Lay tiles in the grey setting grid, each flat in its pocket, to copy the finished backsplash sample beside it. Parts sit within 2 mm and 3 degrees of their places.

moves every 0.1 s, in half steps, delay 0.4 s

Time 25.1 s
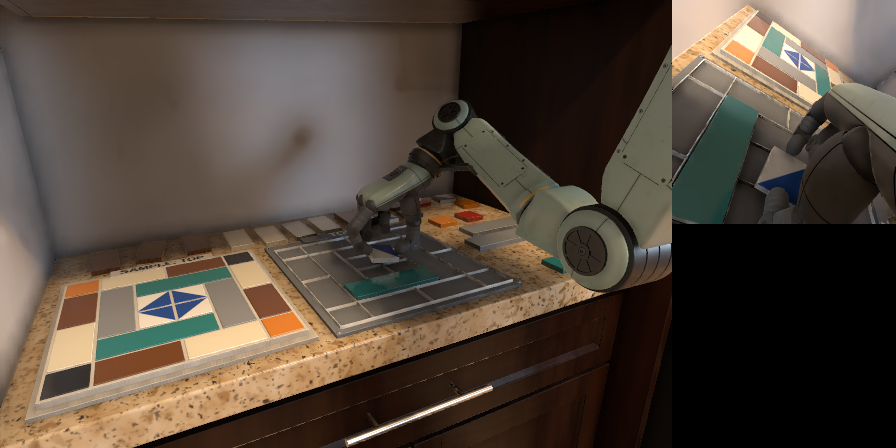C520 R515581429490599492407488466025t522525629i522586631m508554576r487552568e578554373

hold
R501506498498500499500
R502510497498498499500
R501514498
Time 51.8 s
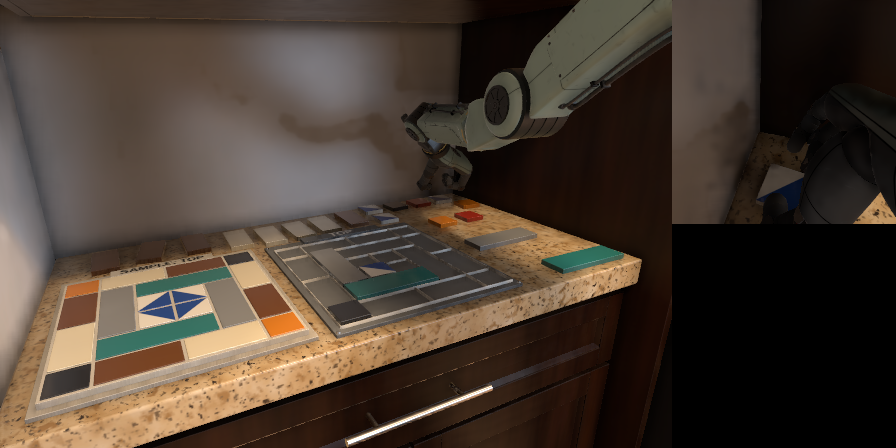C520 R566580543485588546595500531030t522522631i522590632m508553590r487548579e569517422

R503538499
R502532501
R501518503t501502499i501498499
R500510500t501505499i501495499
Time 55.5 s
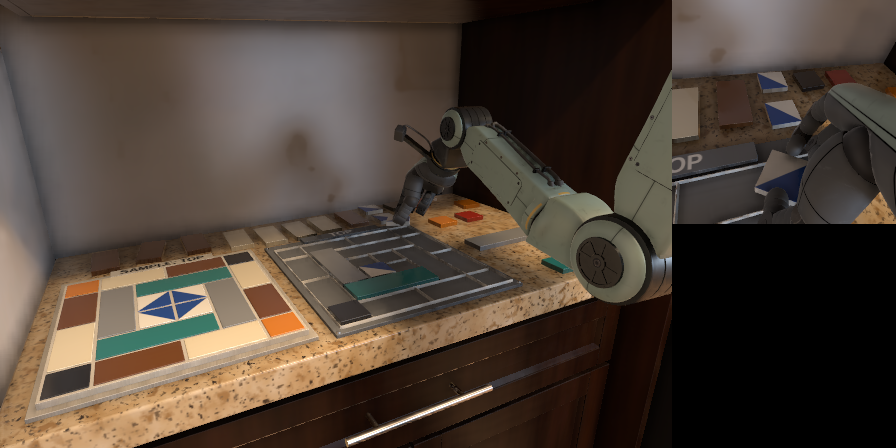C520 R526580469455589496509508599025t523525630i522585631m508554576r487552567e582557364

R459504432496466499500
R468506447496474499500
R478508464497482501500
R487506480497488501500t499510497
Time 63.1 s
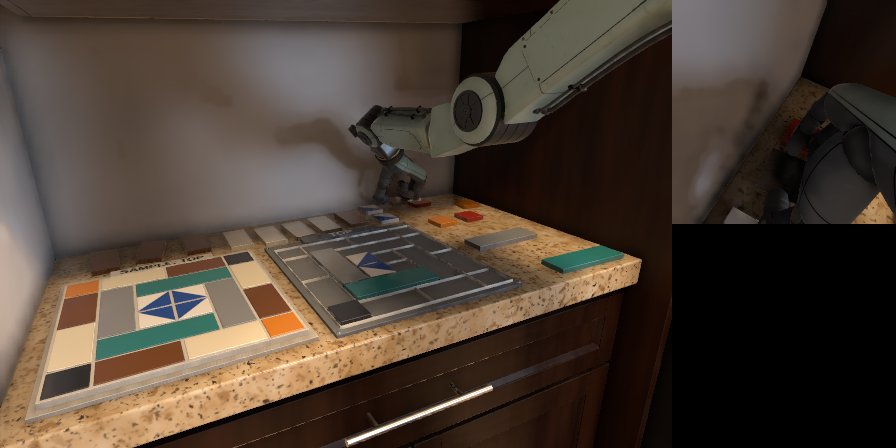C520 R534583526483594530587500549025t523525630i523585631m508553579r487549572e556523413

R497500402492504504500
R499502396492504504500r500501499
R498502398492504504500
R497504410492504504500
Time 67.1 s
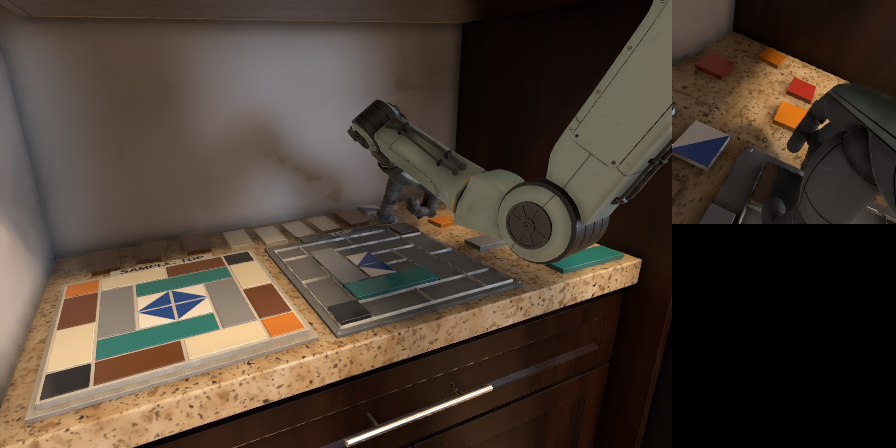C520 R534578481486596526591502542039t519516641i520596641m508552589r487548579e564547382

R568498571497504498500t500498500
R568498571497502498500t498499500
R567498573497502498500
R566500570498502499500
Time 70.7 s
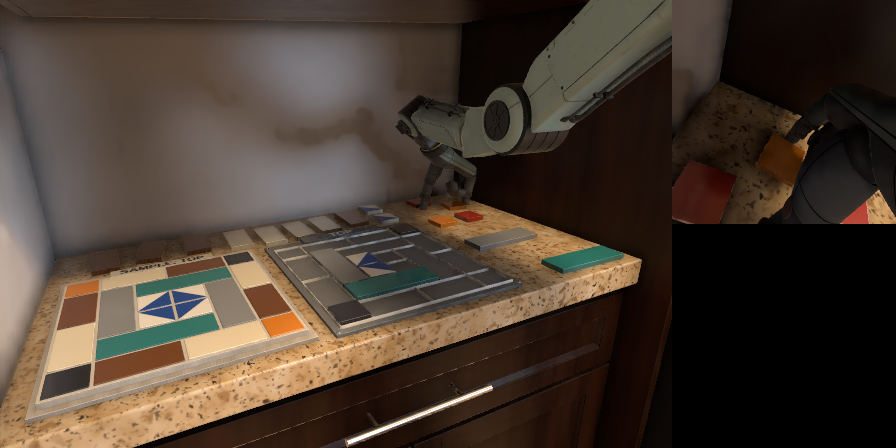C520 R566584523492598518595502530069t519496649i519616650m508552589r487548579e567522417

R506486502t500502500
R513490509t500505500i500496500
R523496515499500497500t500508500i500492500
R523500515501500496500t500510500i500490500
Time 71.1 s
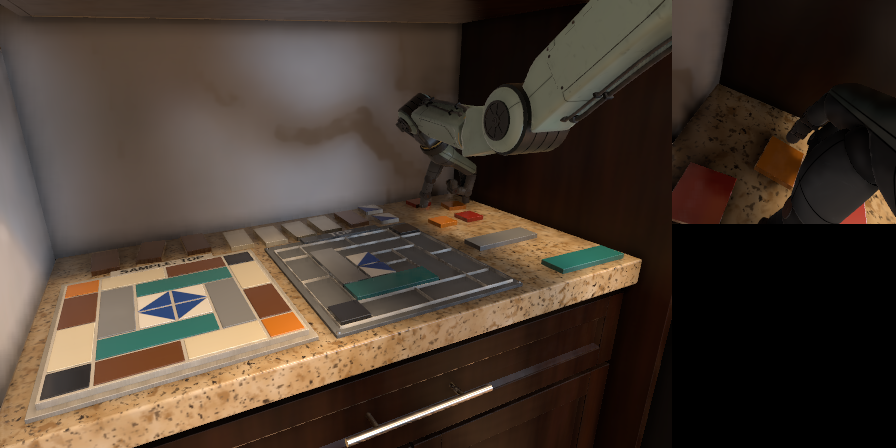C520 R566582523492598518595502530069t519496649i519616650m508552589r487548579e568523417

R515500510t500510499i500490499
R507500504t500510495i500490494
Rt501511487i501490488
Rt502510483i501492486
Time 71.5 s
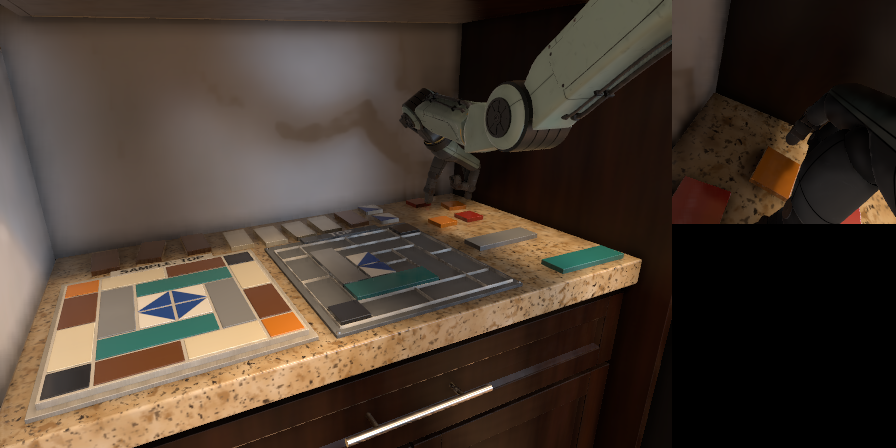C520 R570580526493598518595501530059t519503649i520610650m508552589r487548579e569520419

Rt501504489i501497492
Rt501503494i500499499
R500508500500502500500t499501498i501498496
R502526501500508500500t500501499
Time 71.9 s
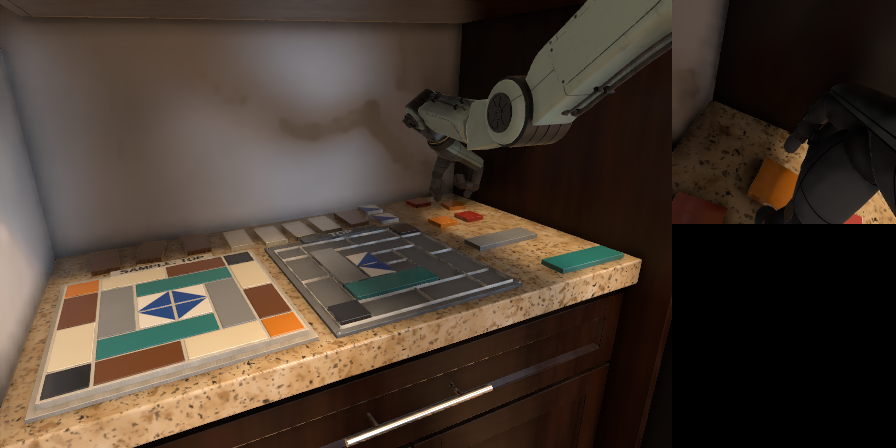C520 R571581527494598519595500530036t520518640i520595641m508552589r487548579e569520420

R501528503500508500500
R501516503
R500512500
R500514500
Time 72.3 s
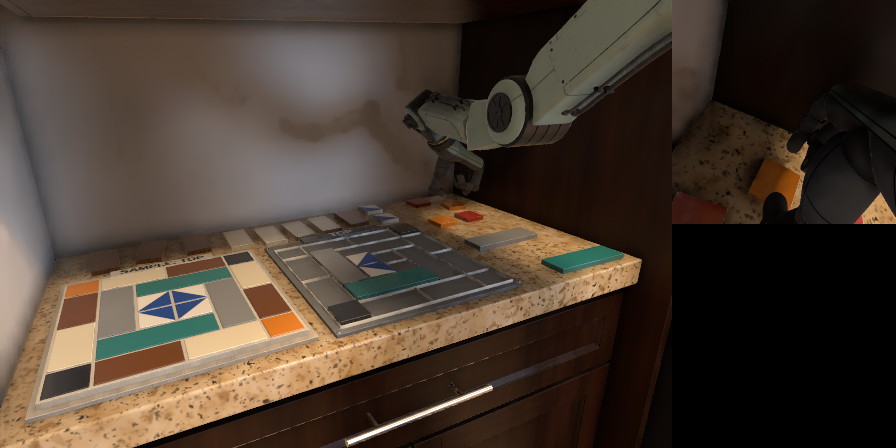C520 R571582527494598519596500529030t521522631i521591634m508552589r487548579e569518421

R500512500t501502498i501497499
R500508500t501504498i501495499
hold
Ri500496499
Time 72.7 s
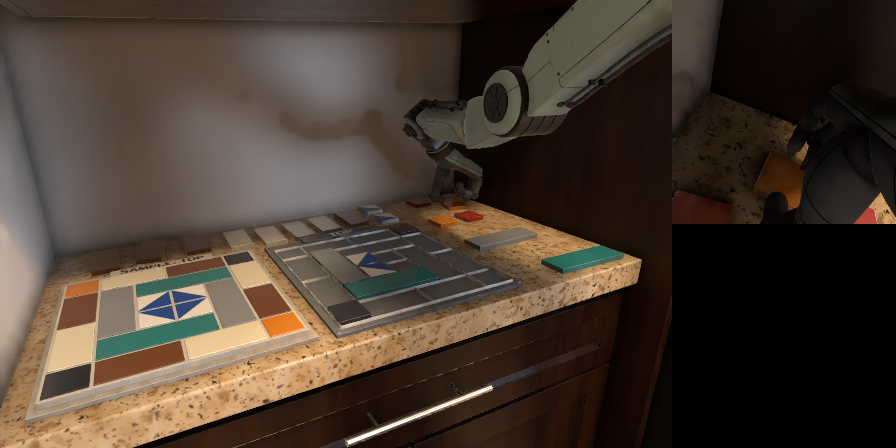C520 R571587527495598519597500526030t521522631i522591632m508552589r487548579e568516423

Rt500499501i500498499
Rt500503500i501495498m500500498r500500498
Rt500508498i501492497m500500496r500500496
Rt500510498i501491497
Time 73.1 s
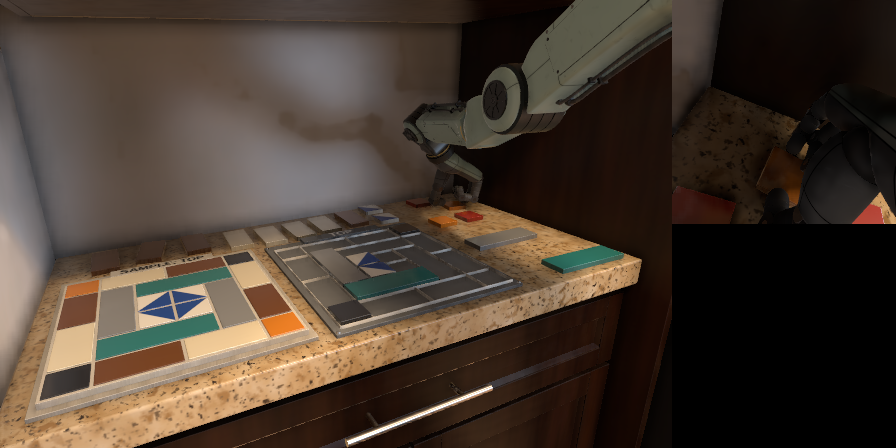C520 R572588527495598519597500526025t522525629i522586630m508552589r487548579e568516423

Rt501511496i502488497m500500496r500500496
R500494500m500500496r500500497
R500482500m500500496r500500497
R490472493t500511496m500500496r500501497
R474466478
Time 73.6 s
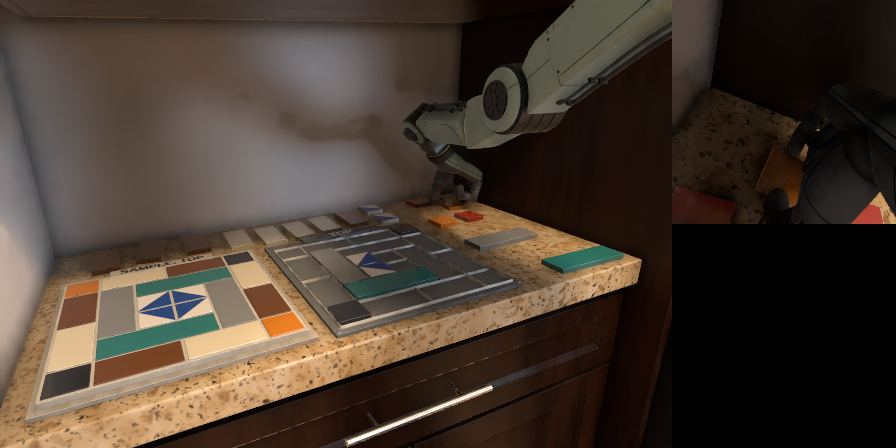C520 R572588527495598519597500526025t522525630i522585630m508552585r487548575e568516423

R452470461500498500500m500500496r500501497
R432480448499496502500
R418492439498496503500m500501497r500501498
R416498435498496503500
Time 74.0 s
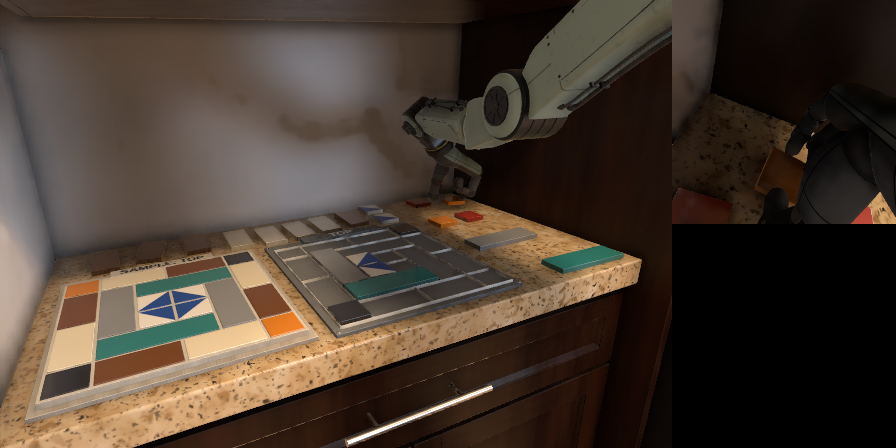C520 R569583525494598519597501526025t523525630i523585631m508552580r487549571e568520420

R416500435498496503500m500501499r500502499
R416502435498496503500
R414502434498496503500
R413500433498494503500
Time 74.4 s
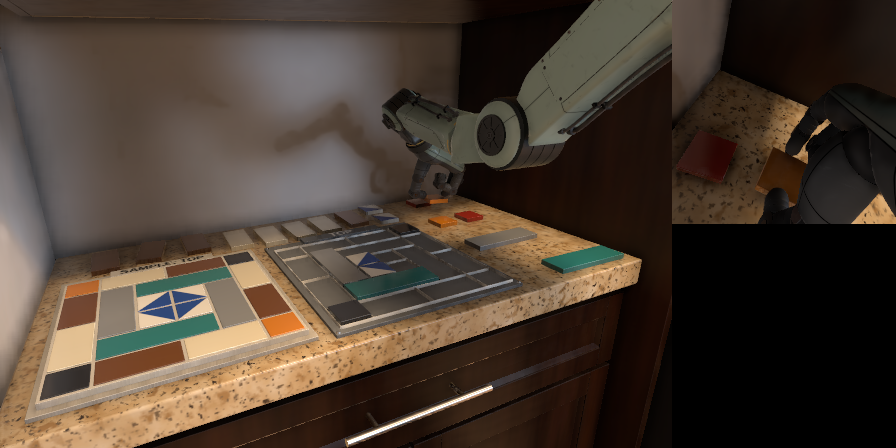C520 R552580512492598518596503529025t523525630i523585631m508553576r487550569e562529409

R414500434498494503500
R414500434498496503500
R414502434495496504500
R414500434495496504500
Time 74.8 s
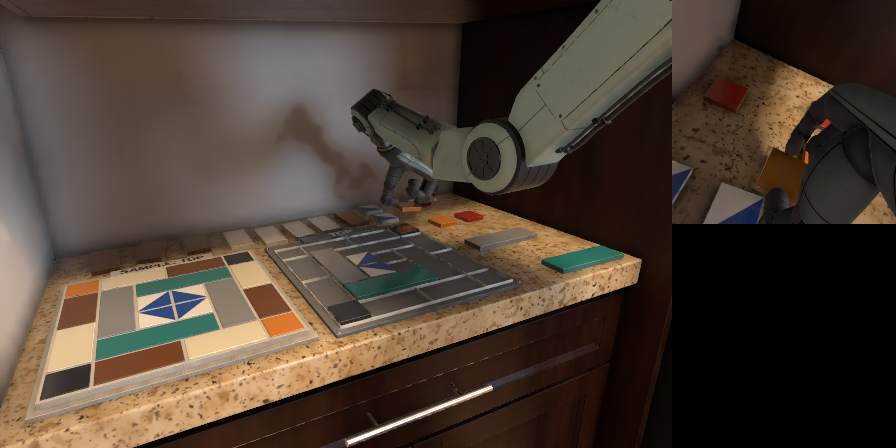C520 R533580497489598517594505532025t523525630i523585631m508554576r487552568e556534400

R416500435498496503500
R416500435498494503500
R414500434498494503500
R414498434498496503500
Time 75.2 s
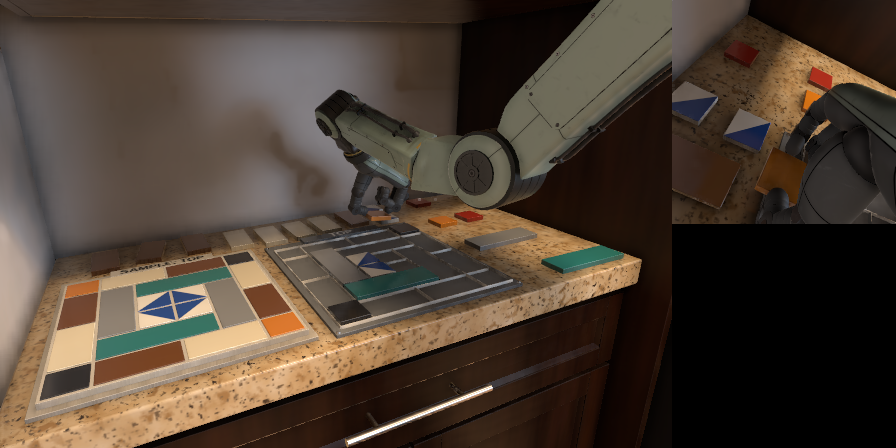C520 R514580482486598515593508535025t523525630i523585631m508554576r487552568e549535393

R418500436498496503500
R419500437497496505500
R428502443497496505500
R440502453498496503500
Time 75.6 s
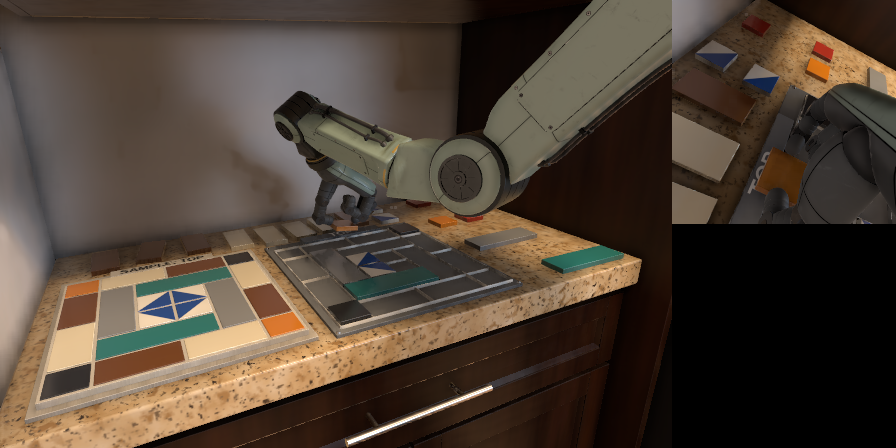C520 R494580467483598514592510538025t523525630i523585631m508554576r487552568e541535387

R454504465
R469506477499498502500
R484504487
R493500496
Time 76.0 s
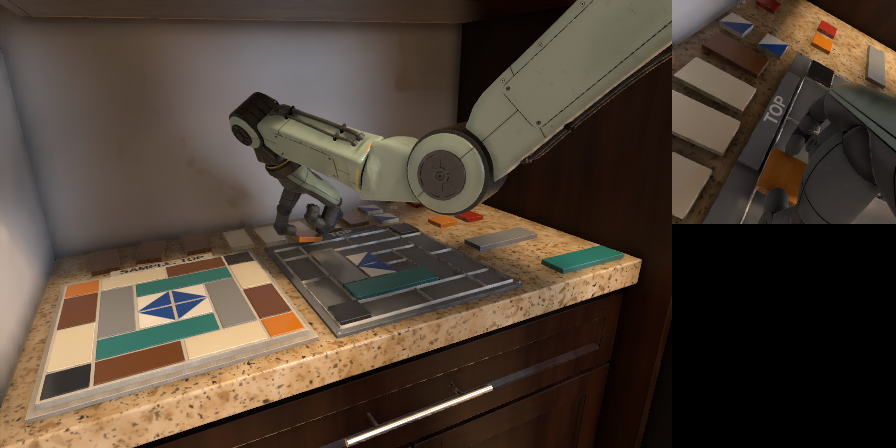C520 R478580455481597513590513541025t523525630i523585631m508554576r487552568e533532382

R498500499
hold
hold
R502504501
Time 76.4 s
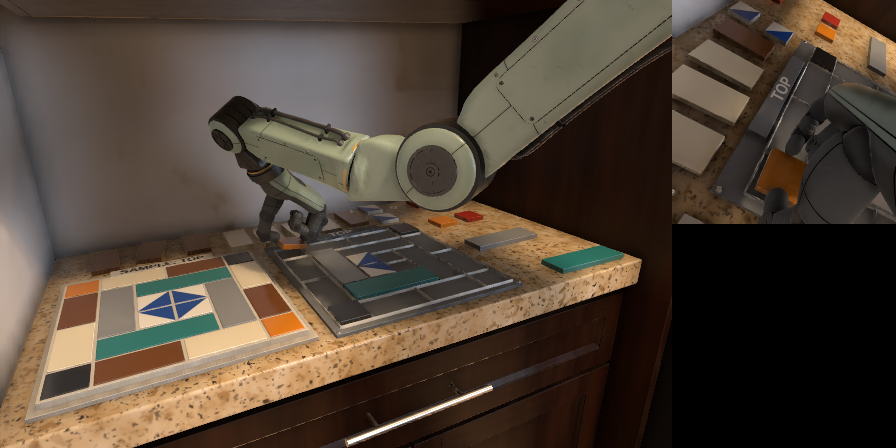C520 R474581451480597512590513542025t523525630i523585631m508554576r487552568e531531381

R503510502
R502514501502500501500
R501514498
R501512498
R500508500
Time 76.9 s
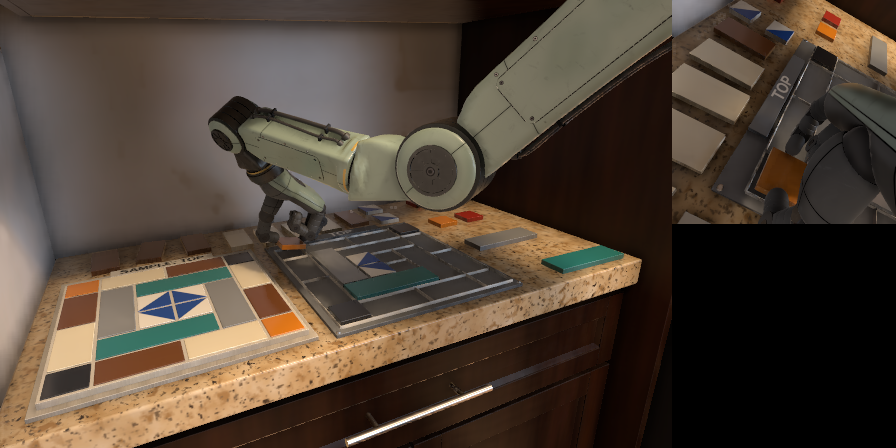C520 R474582451480597512590513542025t523525630i523585631m508554576r487552568e531531381

R500506500
R501504503
R501504506
R500504507499500497500t500508497i501491497
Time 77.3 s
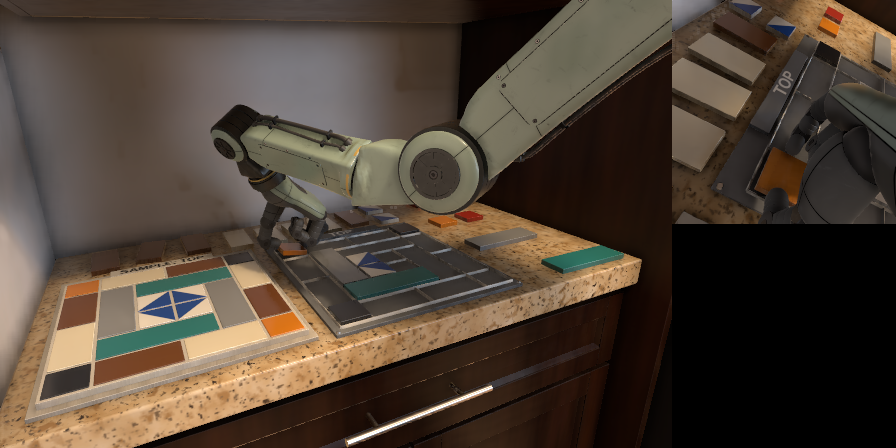C520 R474585451479597513590514542025t523525630i523585631m508554576r487552568e532531380

R498506503504500486500t500503499i500497499
R497504501509500479500t500499500i500501500
R498502499507500486500
Rt500499500i500502500
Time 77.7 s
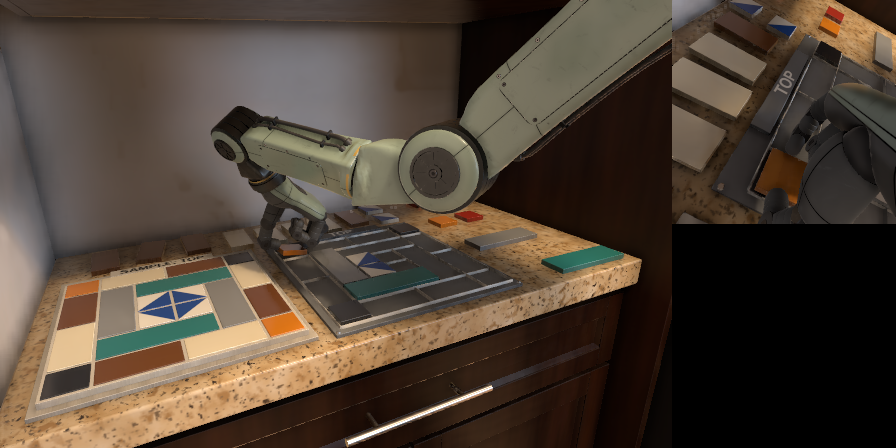C520 R474585452480597513590513542025t523525630i523585631m508554576r487552568e531531381

R501498498t500498500i500502500
Rt499496502i499505500m500499505r500498505
Ri499504501m500499506
Rt499499501m500500507r500498507
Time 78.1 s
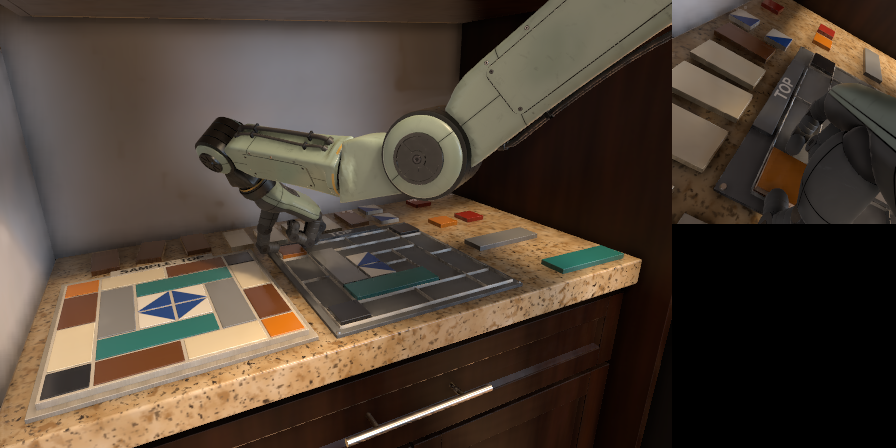C520 R474586452491598517591501542027t523524630i523586631m508554576r487552568e526527381

R500498500m500500507r500499506
R500488500t500501499m500500506r500499505
R503480502500498500500m500500505r500499503
R518478509500486500500r500500502
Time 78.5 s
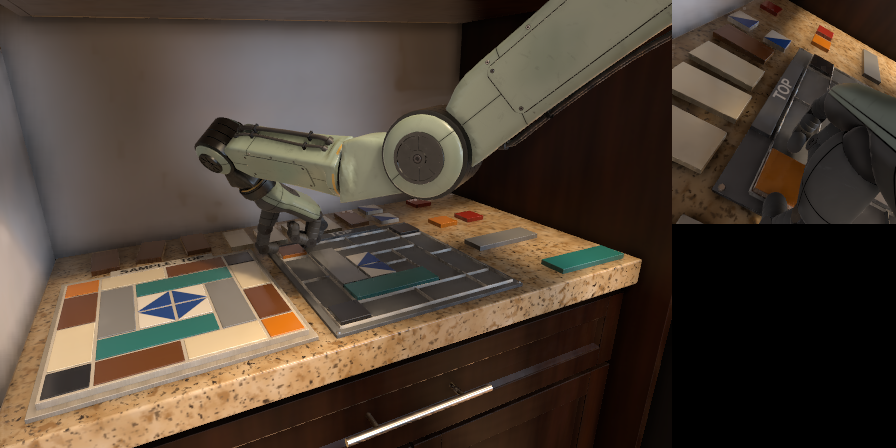C520 R474586452491598517591501542032t522520631i522591632m508553581r487550572e527527381

R537480517500474500500
R551486524500464500500r500500501
R561492531502456501500
R566496531503454499500
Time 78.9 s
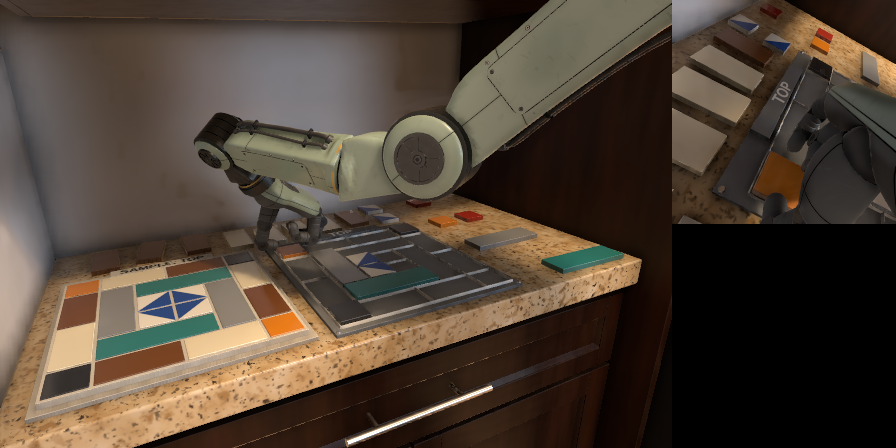C520 R474583452490598517590502544031t522521631i522591632m508553588r487548578e529530380

R566498531501452498500
R563500532501452498500
R564502530502452501500
R566500531502452501500
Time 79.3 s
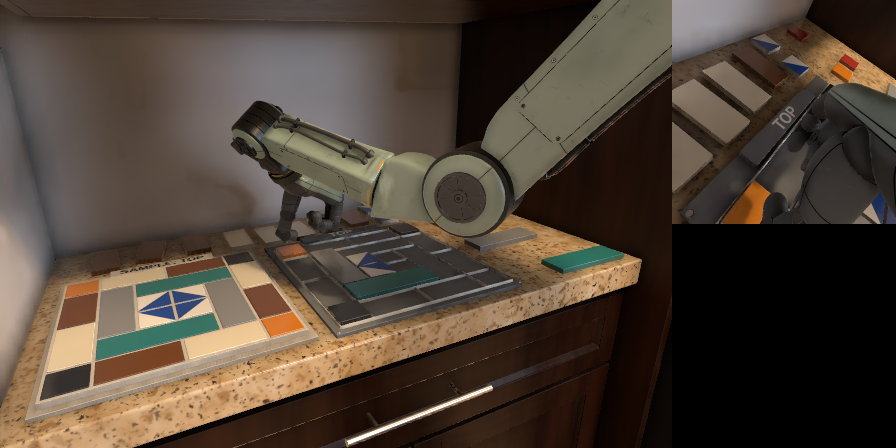C520 R486580458485598513573502568031t522521630i522591632m508553589r487548580e545542376

R566496531502454501500
R558496529502458501500
R549498523502464501500
R537496517502474501500
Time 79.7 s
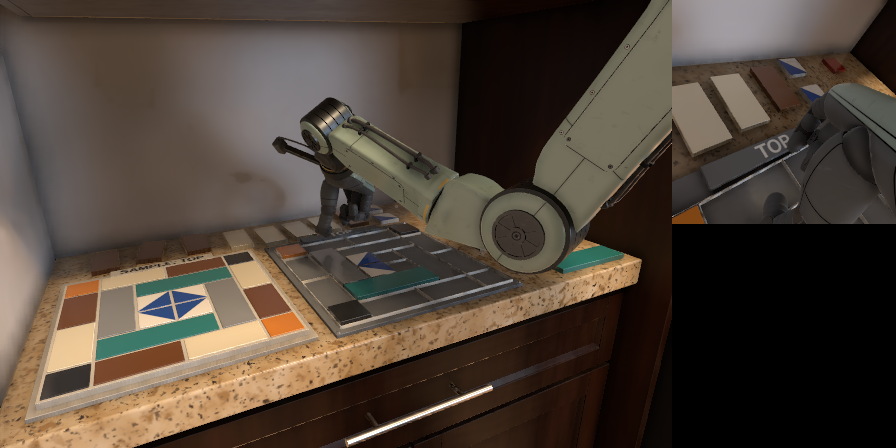C520 R500580465482598507542501591031t522521630i522591632m508553589r487548580e561550373

R524498511503482499500
R513498506
R503500502500498500500
R500500500
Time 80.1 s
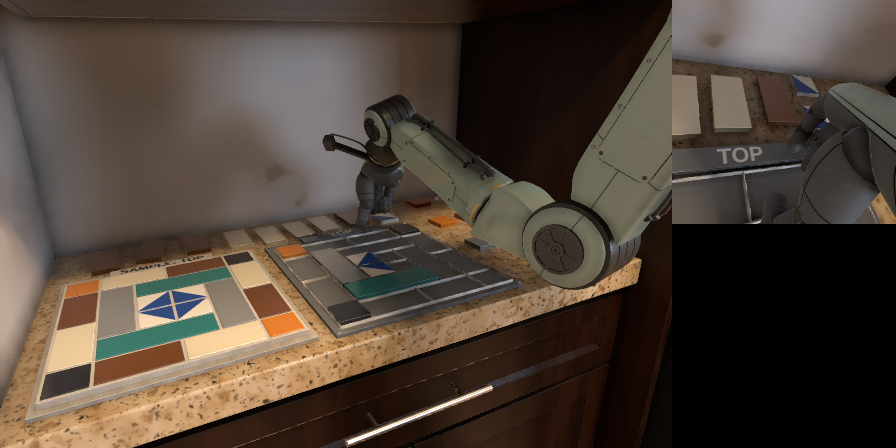C520 R512579470480598502513501599031t522521630i522591632m508553589r487548580e571553372

hold
hold
R499500502
R498500503 B498500500
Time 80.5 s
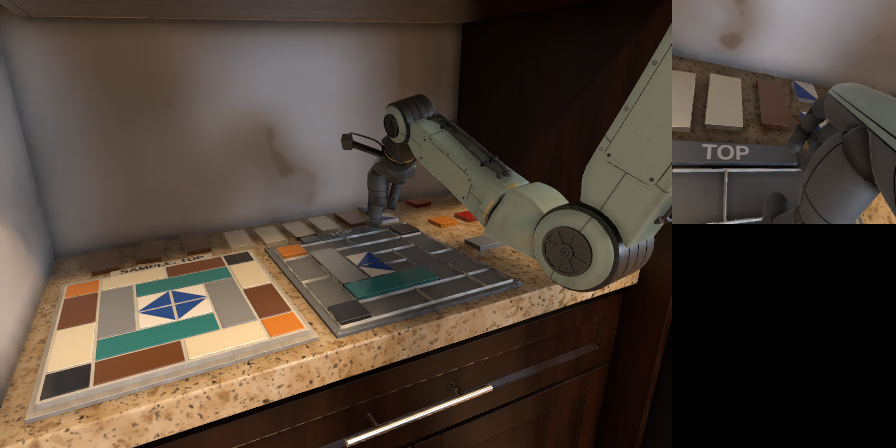C520 R514579471480598502507500600031t522521630i522591632m508553589r487548580e572553372

R496500507 B496500500
R494500508 B495500500
R495498511 B494500500
R494500513 B492500500
R492500516 B490500500
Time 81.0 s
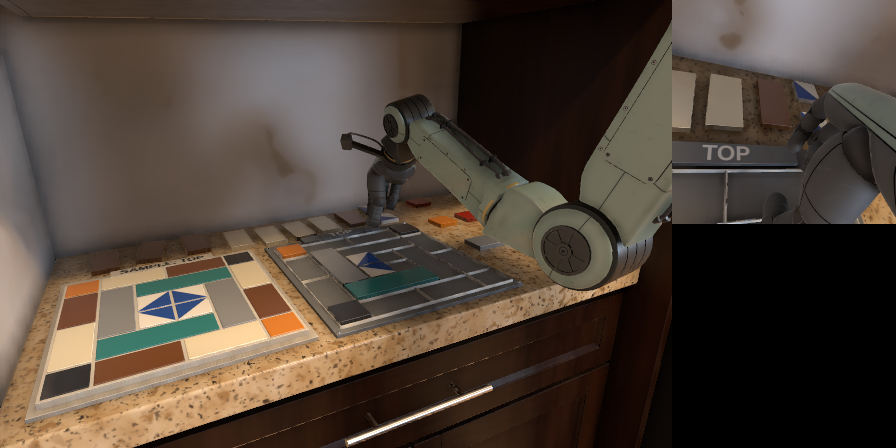C520 R514579472480598501507500600031t522521630i522591632m508553589r487548580e572553372

R489498517 B489500500
R488498518 B488500500
R488500521 B487500500
R487500523 B487500500
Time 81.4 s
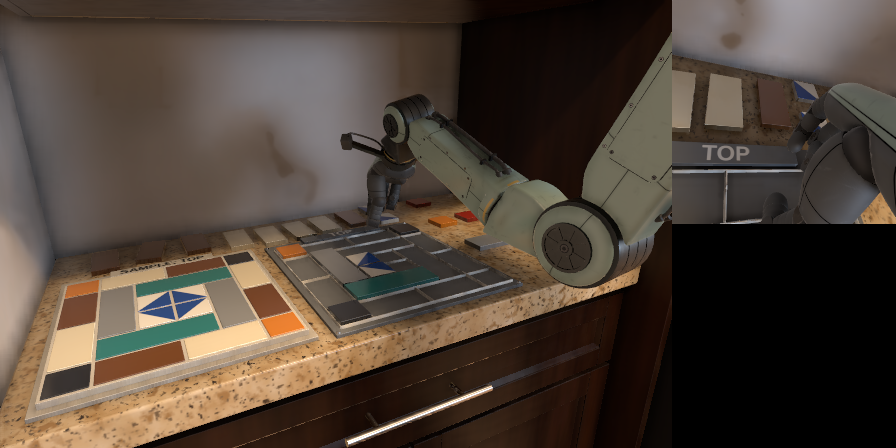C520 R514579472480598501507500600031t522521630i522591632m508553589r487548580e572552371

R486498524 B486500500
R486500524 B485500500
R486498524 B484500500
R483498525 B484500500
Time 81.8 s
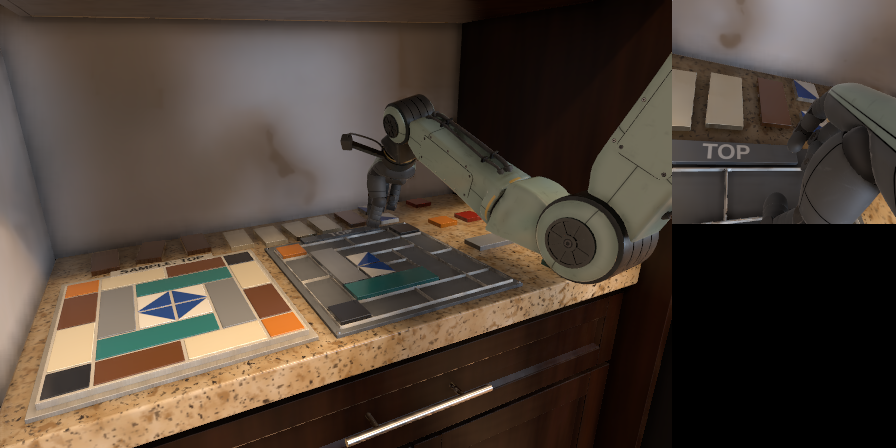C520 R515579471480598501507500600031t522521630i522591632m508553589r487548580e572550371

R483498525 B484500500
R485500526 B484500500
R484500528 B484500500
R485500526 B485500500
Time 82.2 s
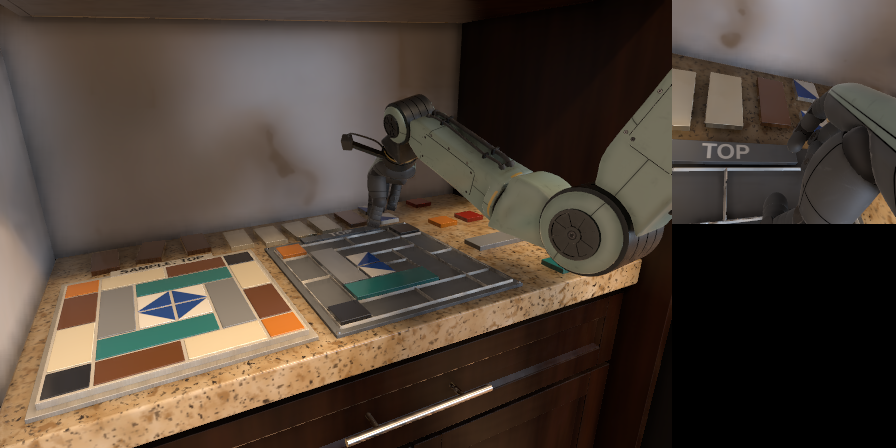C520 R515579471480598501507500600031t522521630i522591632m508553589r487548580e572546370

R486498524 B485500500
R487500523 B485500500
R488500521 B486500500
R488498521 B487500500
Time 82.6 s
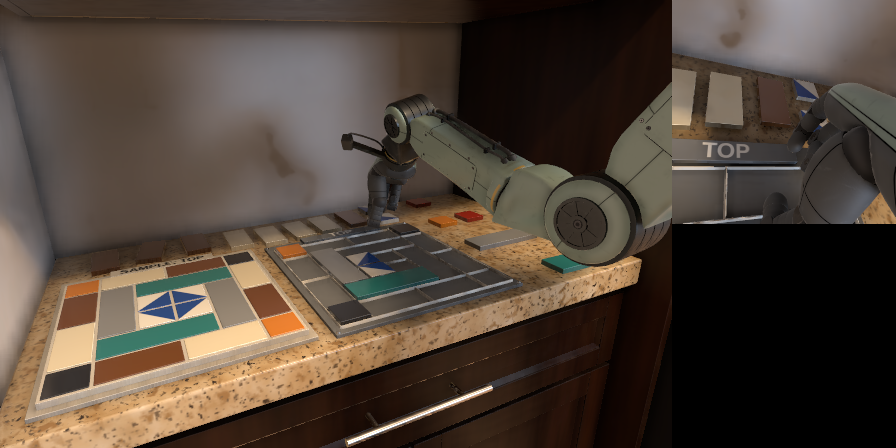C520 R515579471480598501507500600031t522521630i522591632m508553589r487548580e573543369

R487500520 B488500500
R489502517 B490500500
R490500515 B491500500
R493500514 B492500500
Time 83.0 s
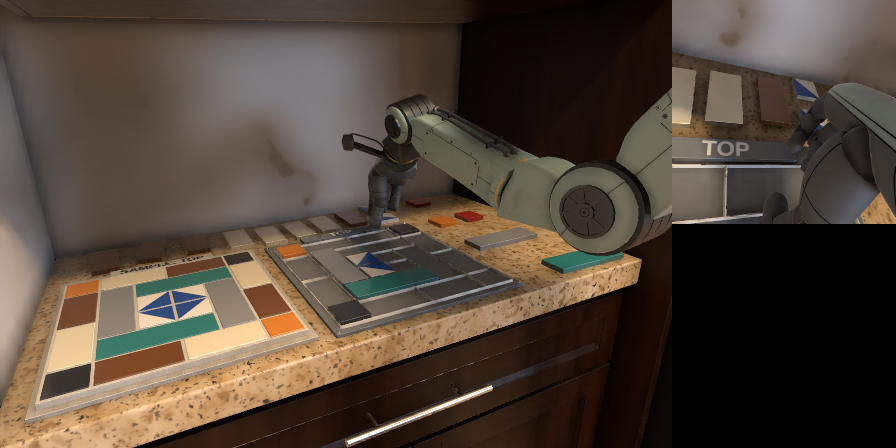C520 R515579471480598501507500600031t522521630i522591632m508553589r487548580e574539368

R495498511 B493500500
R496498507 B495500500
R497500505 B497500500
B498500500
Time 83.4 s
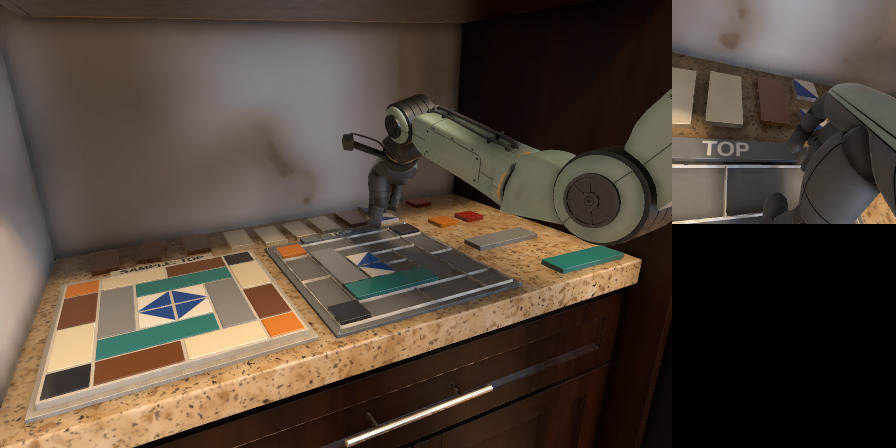C520 R515579470480598501507500600031t522521630i522591632m508553589r487548580e574537367

R498502506
R497500508 B500500501
R497498508 B500500502
R501500506 B500500503
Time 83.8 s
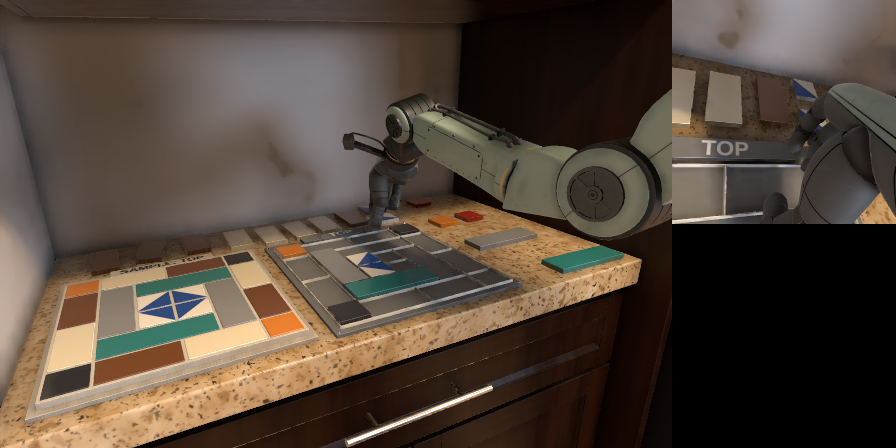C520 R515579470480598502507500600031t522521630i522591632m508553589r487548580e574536367

R505500503500502500500 B500500503
R506500502 B500500504
R508500503 B500500505
R511500505 B500500506
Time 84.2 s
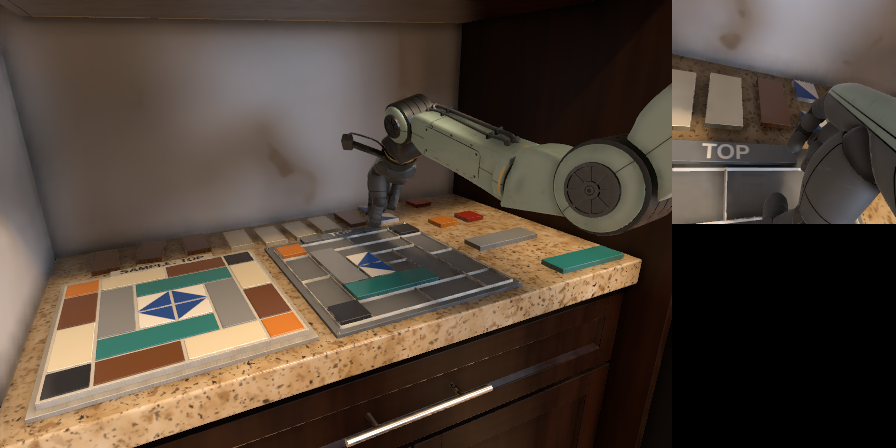C520 R514579471480598502507500600031t522521630i522591632m508553589r487548580e573534368

R512500508500502500500 B500500507
R513500509500504500500 B500500507
R518500510 B500500508
R520500509500502500500 B500500509
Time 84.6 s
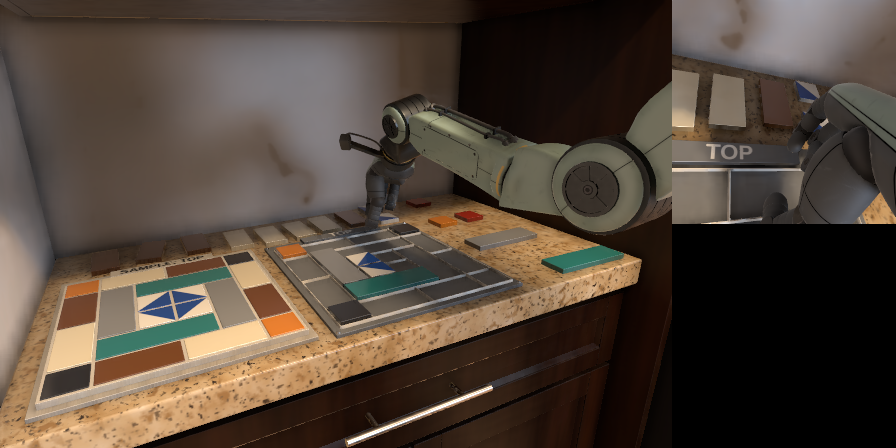C520 R514579471480598501506500600031t522521630i522591632m508553589r487548580e573535367

R519500511500504500500 B500500510
R521500512500504500500 B500500510
R524500515500504500500 B500500511
R526500515500504500500 B500500512
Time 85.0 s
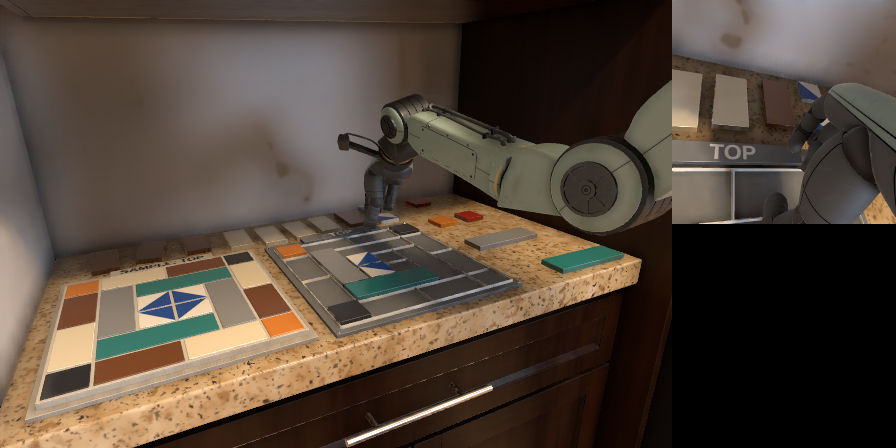C520 R513579470480598501506500600031t522521630i522591632m508553589r487548580e572535367

R528500516500504500500 B500500512
R531500516500504500500 B500500513
R532498518500506500500 B500500514
R532500518500506500500 B500500515
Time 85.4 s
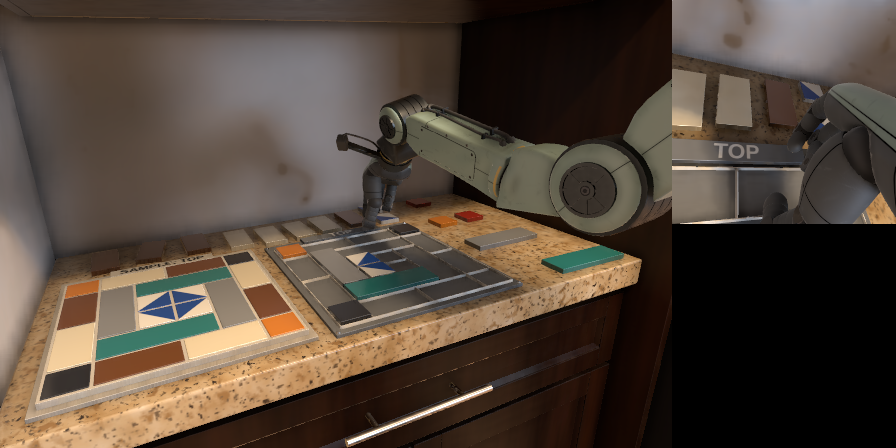C520 R512579470480598501506500600031t522521630i522591632m508553589r487548580e572534366

R535500521501506498500 B500500515
R536500523501506498500 B500500516
R538500523500506500500 B500500516
R541500523500506500500 B500500517
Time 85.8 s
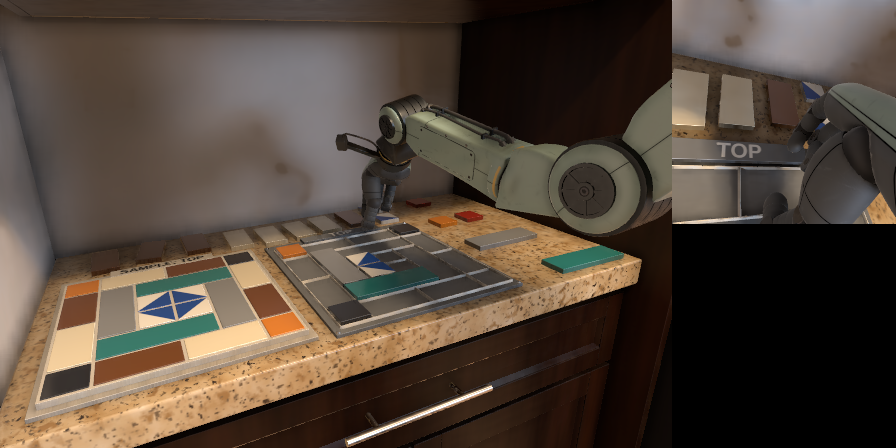C520 R511579469480598501505500600031t522521630i522591632m508553589r487548580e571534366

R541500524500506500500 B500500518
R540500524500508500500 B500500518
R543500525500508500500 B500500519
R545500525500508500500 B500500519
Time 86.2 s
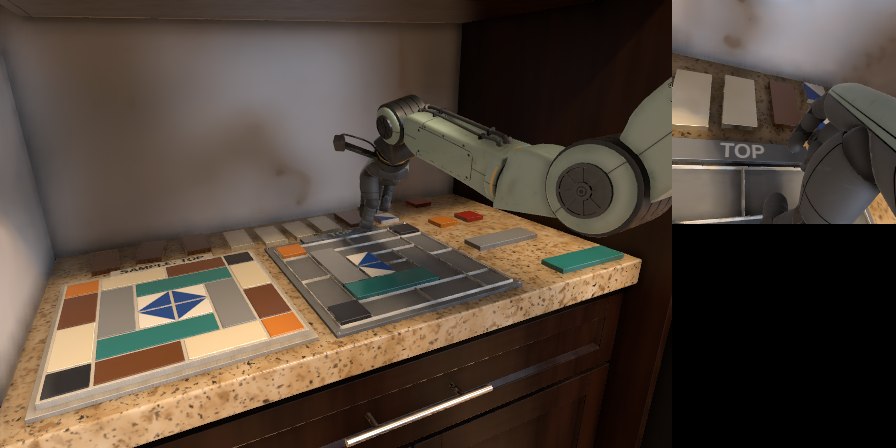C520 R511579469480598501505500600031t522521630i522591632m508553589r487548580e571534366

R546500528500508500500 B500500520
R550500530500508500500 B500500520
R550498531501508499500 B500500521
R551498530501508499500 B500500521
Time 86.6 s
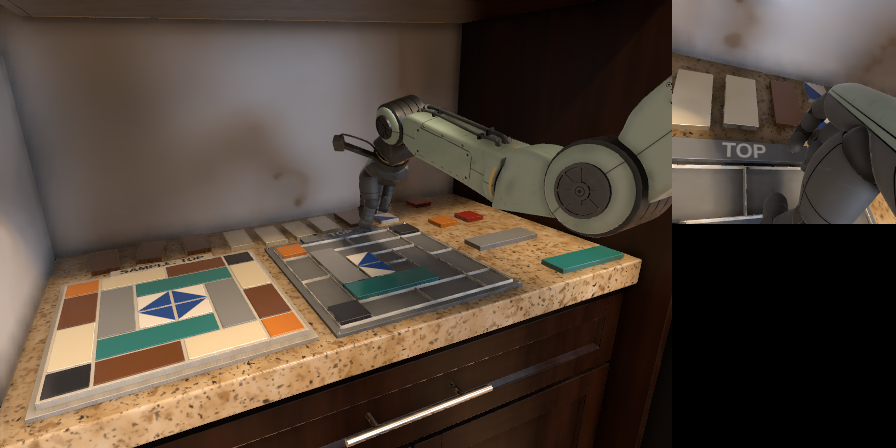C520 R510579469480598501505500600031t522521630i522591632m508553589r487548580e570534365

R550500531500508500500 B500500522
R552500532500508500500 B500500522
R553500532500508500500 B500500522
R556500533500510500500 B500500523
